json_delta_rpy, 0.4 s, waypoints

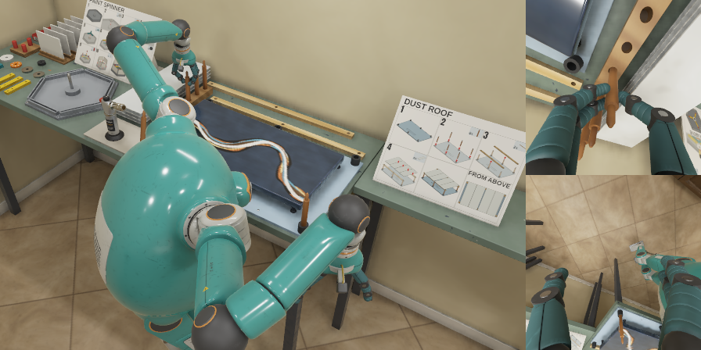R 216 -442 1136, 0 0 -100, -93 37 0, 126, tips 0 -75 146, 12 74 147, -12 74 147. L 208 752 980, 8 17 -98, -89 45 0, 9, tips 0 14 145, 12 -12 146, -12 -11 146. Base. Camera -171 -968 2000, 29 70 -65, 93 -36 3

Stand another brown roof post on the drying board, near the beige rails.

{"right": {"position": {"x": 0.3, "y": -0.2, "z": 0.0}, "index": {"index_x": 0.0, "index_y": 0.1, "index_z": -0.4}, "middle": {"middle_x": 0.0, "middle_y": -0.7, "middle_z": -0.1}}, "left": {"position": {"x": -0.9, "y": -0.6, "z": 42.7}, "grip": 0.00, "thumb": {"thumb_x": 0.0, "thumb_y": -5.3, "thumb_z": -2.2}, "index": {"index_x": 0.0, "index_y": 5.1, "index_z": -2.0}, "middle": {"middle_x": 0.0, "middle_y": 3.7, "middle_z": -1.7}}, "base": {"forward": -0.1, "left": 0.0, "turn_left": 0.0}}
